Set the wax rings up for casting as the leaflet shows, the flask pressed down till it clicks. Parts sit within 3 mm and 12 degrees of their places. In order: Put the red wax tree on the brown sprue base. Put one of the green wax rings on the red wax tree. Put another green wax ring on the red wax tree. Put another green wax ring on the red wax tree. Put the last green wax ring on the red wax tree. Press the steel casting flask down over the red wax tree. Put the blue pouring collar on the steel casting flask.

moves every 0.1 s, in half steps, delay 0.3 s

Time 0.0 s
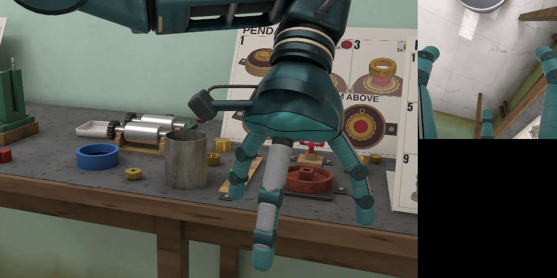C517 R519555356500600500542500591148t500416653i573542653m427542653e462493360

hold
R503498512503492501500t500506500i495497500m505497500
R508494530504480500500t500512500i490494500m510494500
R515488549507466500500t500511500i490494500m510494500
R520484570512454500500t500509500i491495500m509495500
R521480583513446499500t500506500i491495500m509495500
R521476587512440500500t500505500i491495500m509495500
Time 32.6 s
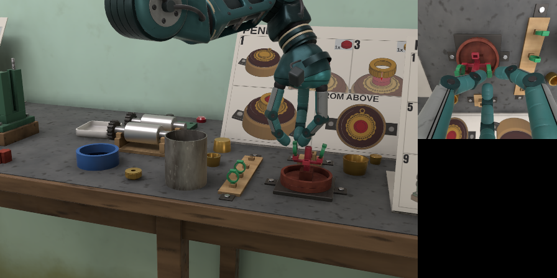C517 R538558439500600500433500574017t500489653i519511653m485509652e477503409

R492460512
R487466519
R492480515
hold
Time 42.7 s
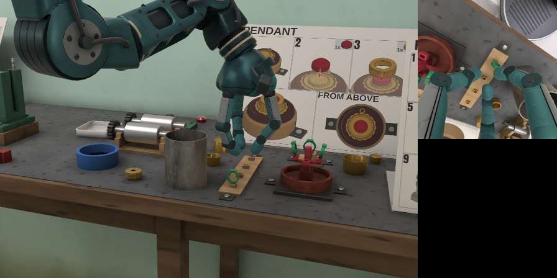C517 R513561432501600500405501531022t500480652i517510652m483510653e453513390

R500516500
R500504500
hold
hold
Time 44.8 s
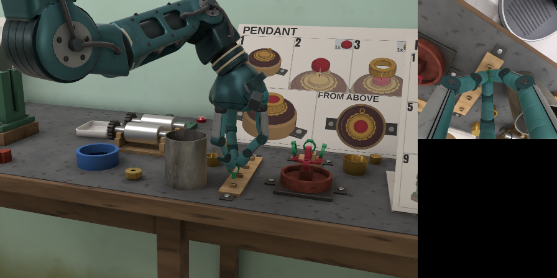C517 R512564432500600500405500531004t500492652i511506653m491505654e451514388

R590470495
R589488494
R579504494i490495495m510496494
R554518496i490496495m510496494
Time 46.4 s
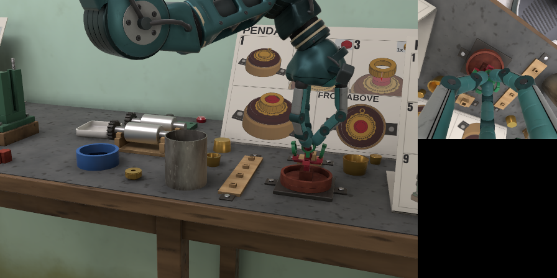C517 R542556431500600500405500531004t500492652i511506653m491505653e472508399

R500504500i490496495m510497495
R500504500t500502499i490496495m510497495
R500504500i490496495m511497495
R500504500i490496495m511497495
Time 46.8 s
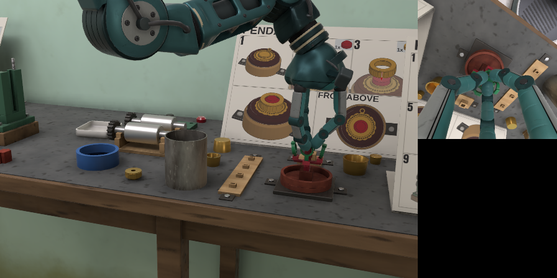C517 R542557431500600500405500531004t500492652i511506653m491505653e471508399

R500504500i489496495m510497495
Ri489496495m511497495
Ri489496495m511497495
Ri489496495m511497495
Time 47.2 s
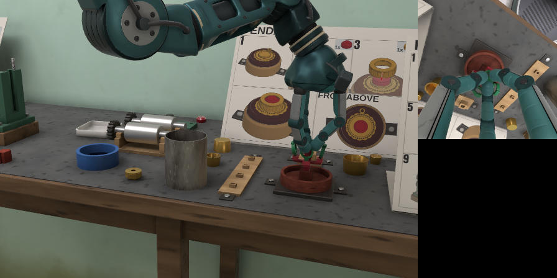C517 R542558431500600500405500531004t500492652i511506653m491505653e471508399

Ri489496495m511497495
Rt500498500i502501500m498501500
hold
Rt500498500
Rt500497500i502501500m498501500
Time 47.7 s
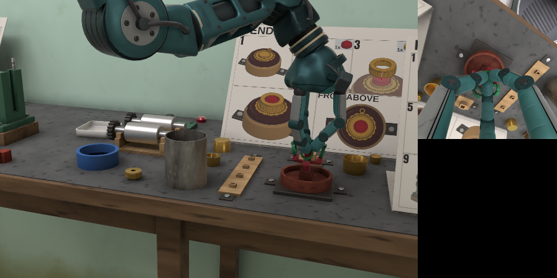C517 R542558431500600500405500531004t500492652i511506653m491505653e471508399

Rm499501500
Rt500497500i502501500m501500499
Ri502501500
Rt500498500
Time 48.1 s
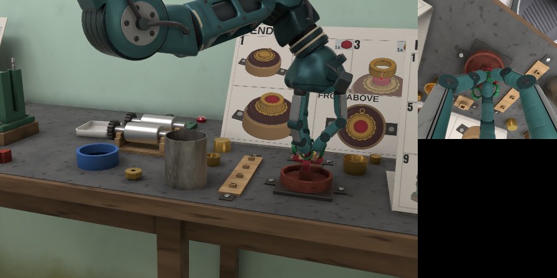C517 R542558431500600500405500531010t500488652i513508653m488507653e471508399

Rt500497500i502501500
hold
Rt500497500i502501500
Rt500496501
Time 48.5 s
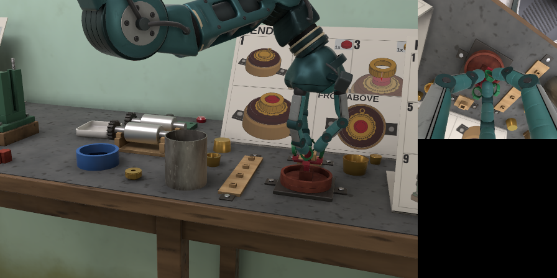C517 R542558431500600500405500531013t500486652i515509653m489506653e471508399

Ri502501500
R500496500
R500492500i502501500
R500482503
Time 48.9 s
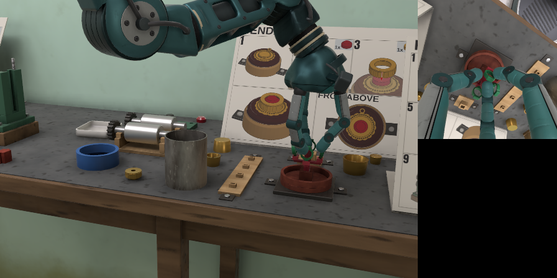C517 R542558431500600500405500531017t500482652i517510653m489506653e471508399

R500470503i502501500
R500462513
R499460527i502501500
R500462537
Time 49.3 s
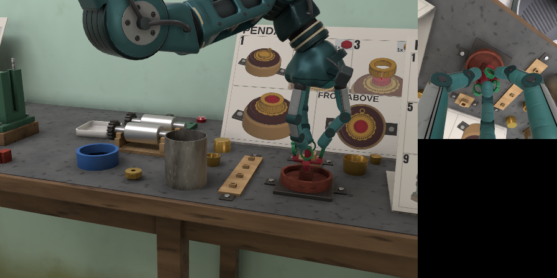C517 R542555431500600500405500531019t500480653i519511653m489506653e471508399

R500468537
R499478527
R499490511i500500499
hold
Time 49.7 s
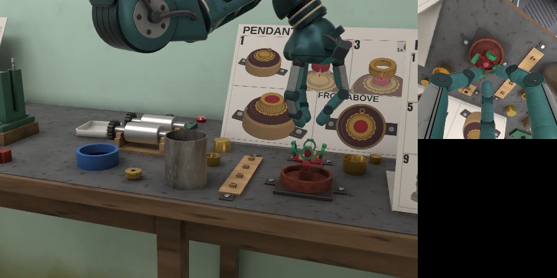C517 R542547437501600500405501531021t500480653i520512653m489506653e474506402

hold
hold
R511510488t500496500m490506500
R522518474t500490500i505503500m486508500
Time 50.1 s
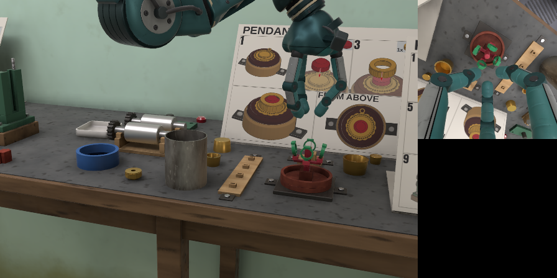C517 R542545439500600500405500531021t500480653i520512653m489506653e475505405

R529522466t500490500i506503500m486508500
R530524464
R532526463
R533526465
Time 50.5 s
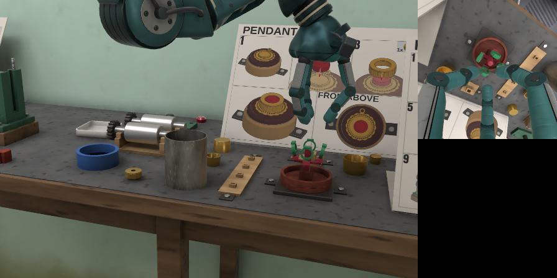C517 R545547436500600500405500531034t500474653i522513652m480512652e476505404

R527526470
R519524476
R511522485
R503518495
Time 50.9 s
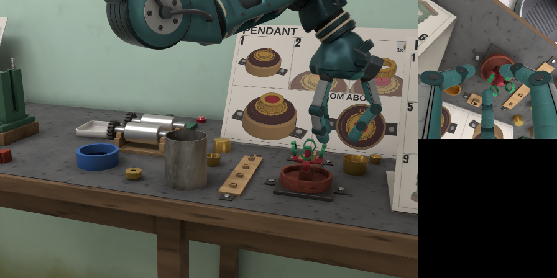C517 R552553428500600500405500531044t500470653i526515653m474515653e479505401

R497512503
R495504504
R494498502
R493498501
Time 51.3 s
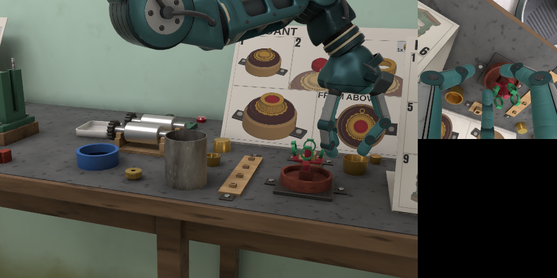C517 R554558425500600500405500531044t500470653i526515653m474515653e480505399

R491498502
R494498502
hold
hold
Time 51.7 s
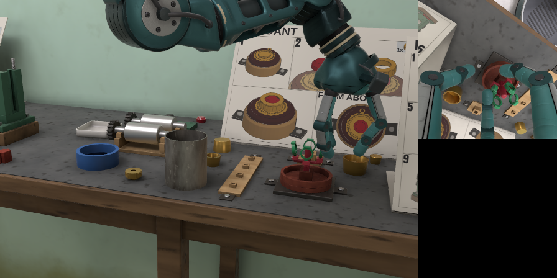C517 R553558426500600500405500531044t500470653i526515653m474515653e478505399

R500496500
R500490500
R500484500
R501484504
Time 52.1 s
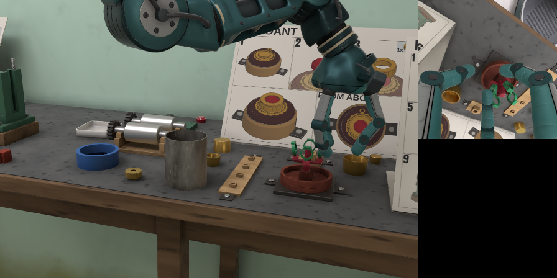C517 R552557426500600500405500531044t500470653i526515653m474515653e478506399

R500490521
R499496543
R499500555
R500502560
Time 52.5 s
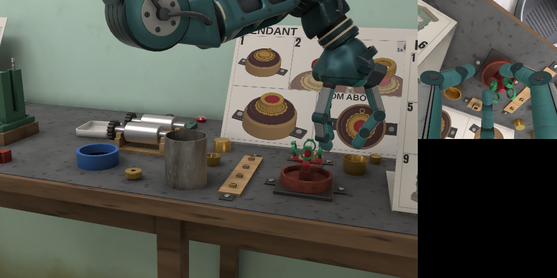C517 R552554427500600500405500531044t500470653i526515653m474515653e478505399

R499502561
R499500561
R498502557
R499506548
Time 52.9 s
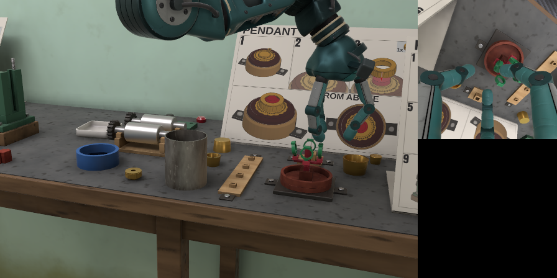C517 R552554439500600500405500531044t500470653i526515653m474515653e481502405

R499514527
R499518508
R500512497
R499502493
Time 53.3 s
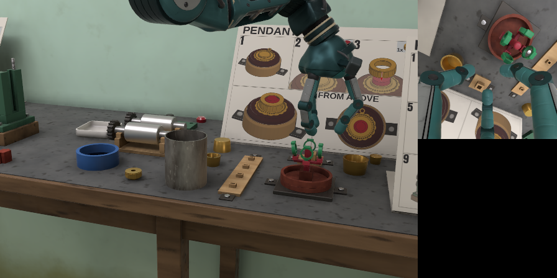C517 R551555450500600500405500531044t500470653i526515653m474515653e484498413

R498500491
R496500493
R498498494
R498498494
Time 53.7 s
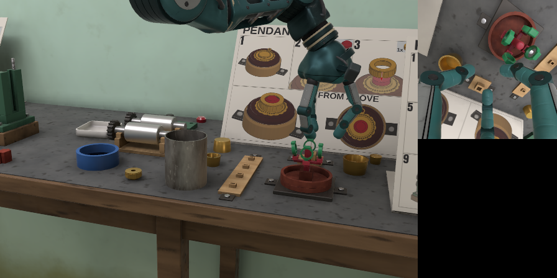C517 R551558450500600500405500531044t500470653i526515653m474515653e484498413

hold
hold
R501496502
R501490502
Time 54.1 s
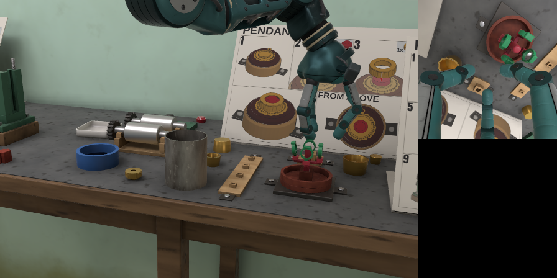C517 R551557449500600500405500531044t500470653i526515653m474515653e483499412

R500484503
R497484500
R482490494
R465498490
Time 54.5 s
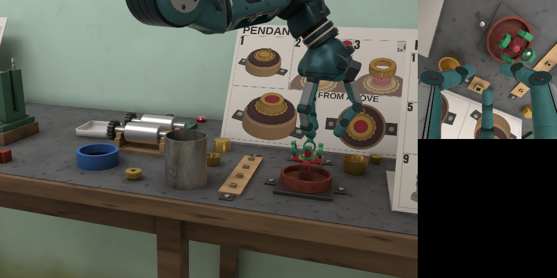C517 R551556449500600500405500531044t500470653i526515653m474515653e483499412

R453500487
R449500486
R449502486
R449502486
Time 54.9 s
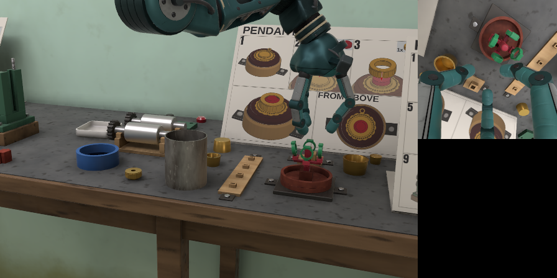C517 R546554447500600500405500531044t500470653i526515653m474515653e480501410

R449502486
R452502486
R457506486
R465510490
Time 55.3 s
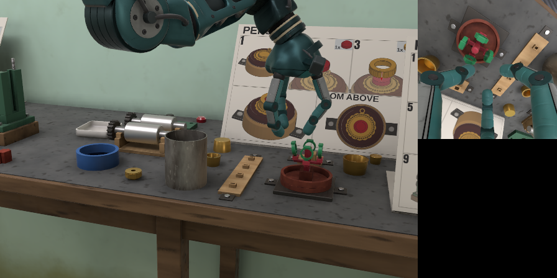C517 R534554444501600500405501531044t500470653i526515653m474515653e471507405

R481514495
R496516498
R503512500
R506504498
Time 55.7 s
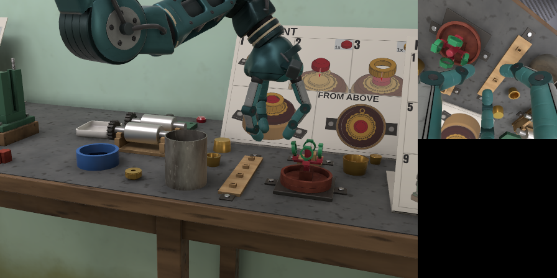C517 R526556441501600500405501531044t500470653i526515653m474515653e464510400

R507498499
R506498498
R507498496
R506498498
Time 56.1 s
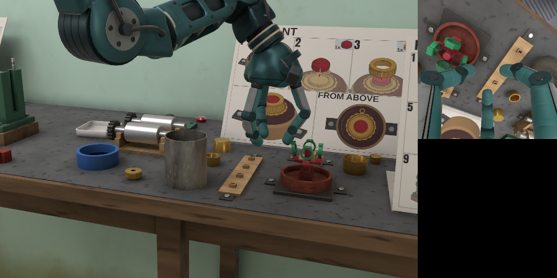C517 R526558441500600500405500531044t500470653i526515653m474515653e464510400

R504498499
hold
R498496501
R498490501
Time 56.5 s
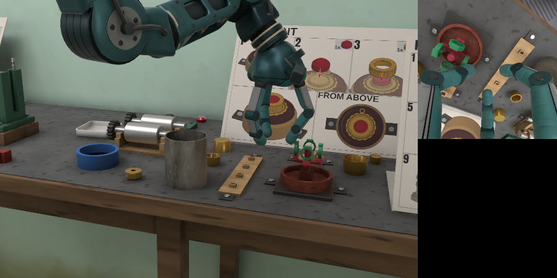C517 R528557440500600500405500531044t500470653i526515653m474515653e464510400

R507476499
R519464497
R539464496
R556470495
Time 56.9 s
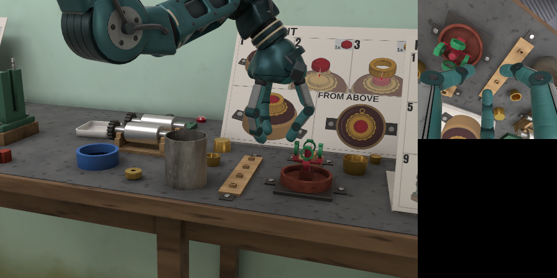C517 R528556441500600500405500531044t500470653i526515653m474515653e465510400

R556474495
R545480494
R525488495
R507496499
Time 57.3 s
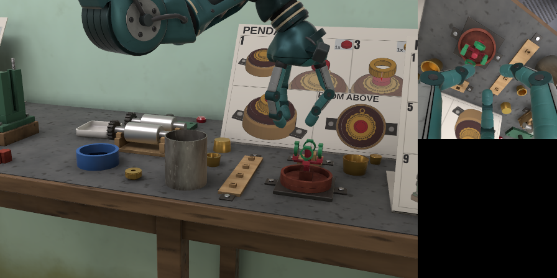C517 R537548440500600500405500531044t500470653i526515653m474515653e471507403

hold
hold
hold
R477500501500496500500t500498500i502501500m498501500
